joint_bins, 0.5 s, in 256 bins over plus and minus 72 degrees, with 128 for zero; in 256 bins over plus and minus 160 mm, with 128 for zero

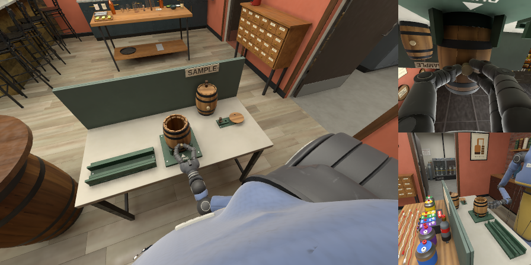R joints -9 31 -54 116 66 -7 -81, 594 -196 131, 99 -13 0, 13 99 1, 12, tips 0 -16 174, 15 18 177, -15 17 177. Torso joints 881. Base. Camera 118 -44 890, 54 -31 -78, -50 -87 0

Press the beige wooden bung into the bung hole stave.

128 128 128 128 128 128 127 0 128 128 128 128 128 128 128 128 128 128 128 128 128
